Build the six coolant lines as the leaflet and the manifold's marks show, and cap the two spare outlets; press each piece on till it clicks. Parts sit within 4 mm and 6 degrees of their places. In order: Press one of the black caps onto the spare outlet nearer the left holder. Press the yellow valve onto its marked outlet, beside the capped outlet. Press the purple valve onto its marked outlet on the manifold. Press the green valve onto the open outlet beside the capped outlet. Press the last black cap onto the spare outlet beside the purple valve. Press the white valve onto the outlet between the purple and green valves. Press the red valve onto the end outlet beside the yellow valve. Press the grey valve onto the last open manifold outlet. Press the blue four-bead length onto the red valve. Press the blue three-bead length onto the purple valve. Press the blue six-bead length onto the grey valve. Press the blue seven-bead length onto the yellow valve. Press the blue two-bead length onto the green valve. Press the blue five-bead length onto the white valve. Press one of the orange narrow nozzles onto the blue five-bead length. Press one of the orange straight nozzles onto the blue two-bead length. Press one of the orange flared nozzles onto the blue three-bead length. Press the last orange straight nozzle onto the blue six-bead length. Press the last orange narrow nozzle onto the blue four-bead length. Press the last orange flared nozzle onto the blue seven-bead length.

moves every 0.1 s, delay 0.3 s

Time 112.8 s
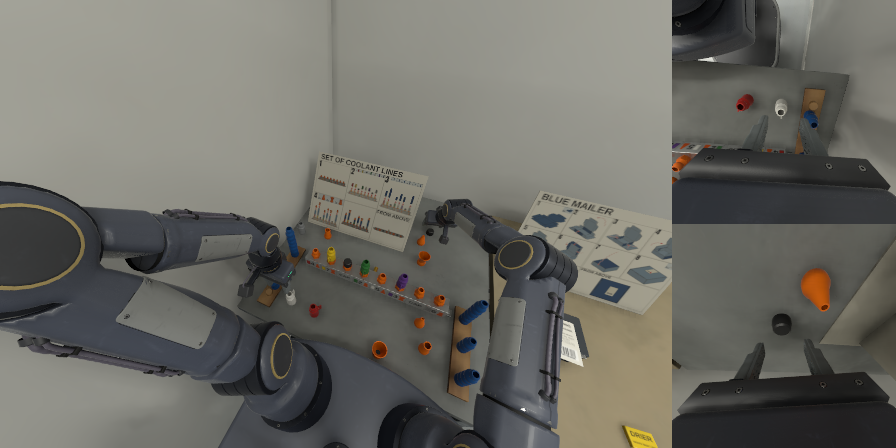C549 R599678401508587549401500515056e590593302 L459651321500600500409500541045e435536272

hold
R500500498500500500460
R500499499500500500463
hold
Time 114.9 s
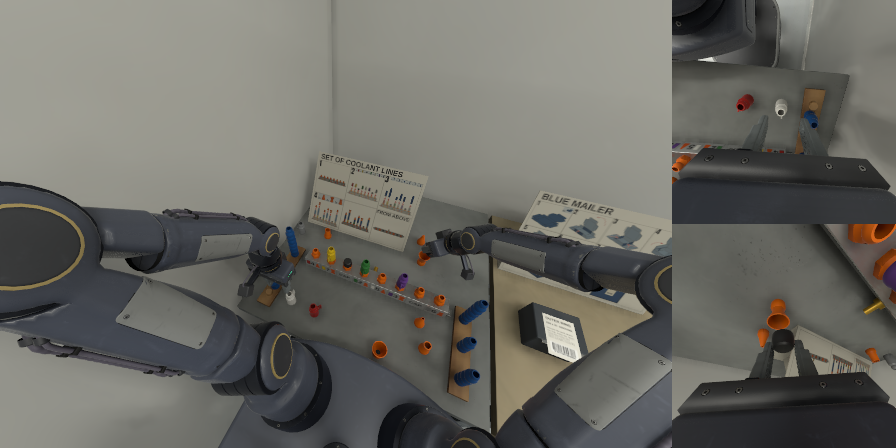C549 R576659354483587547406501465029e602558269 L459651321500600500409500541045e435536272

R481501459500487500500
R485503468499490500500
R490504480499494501500
R494502489500497501500
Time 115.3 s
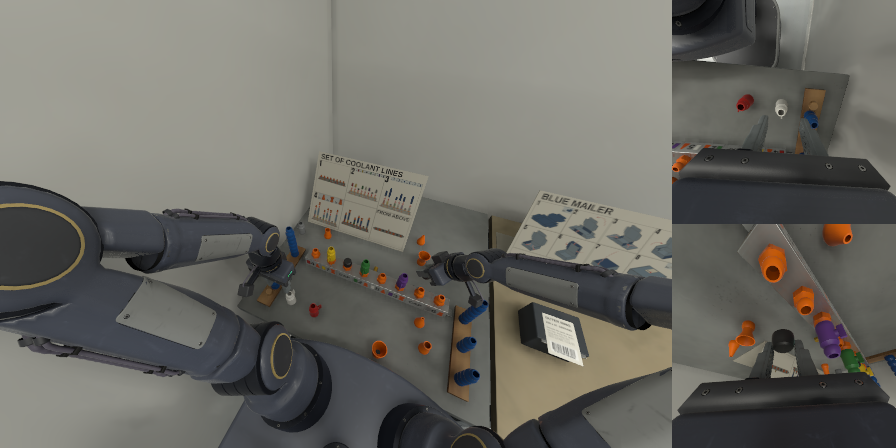C549 R566659334474587542416501446029e606555257 L459651321500600500409500540045e435536272

hold
hold
hold
hold
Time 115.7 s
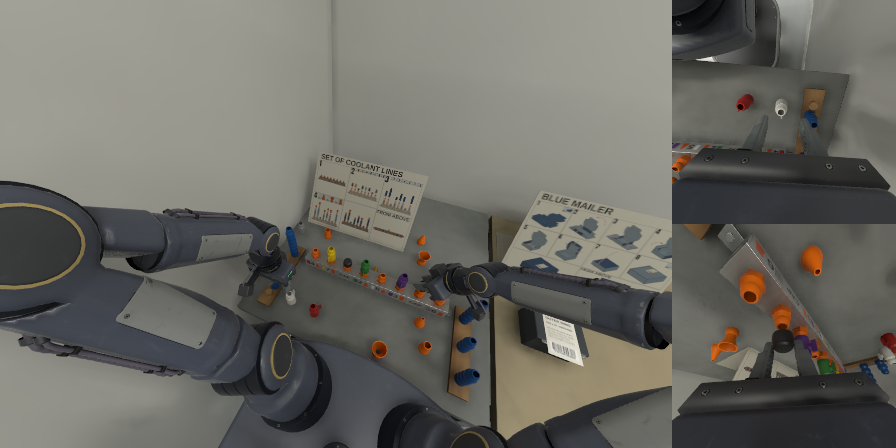C549 R564661329470587540419500441029e607555255 L459651321500600500409500541045e435536272

R500506499
R500512500
R500515500
R500514499
R499512498
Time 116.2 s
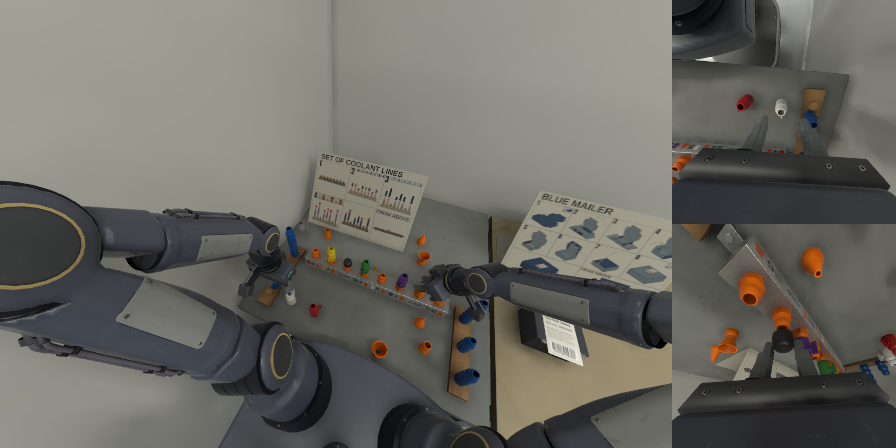C549 R564663329470587540419500441029e607556257 L459651321500600500409500541045e435536272

R499511498
R500509499
R500512499
R500512499
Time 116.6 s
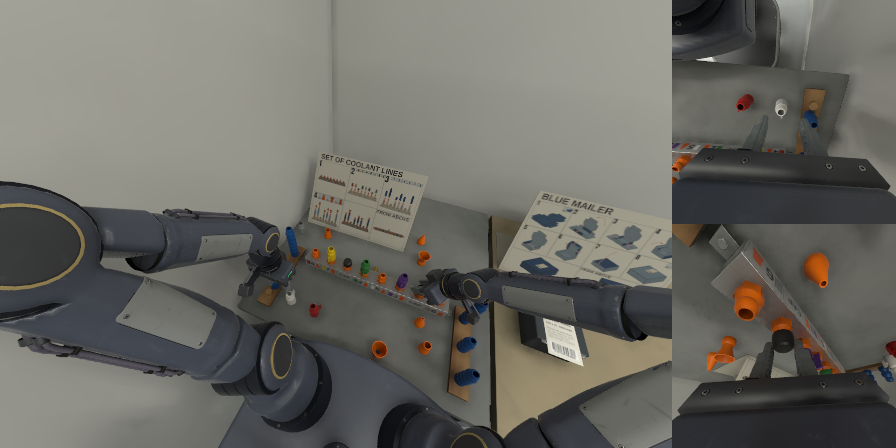C549 R564668329470586541419500441029e607558261 L459651321500600500409500541045e435536272

hold
hold
hold
R500510499
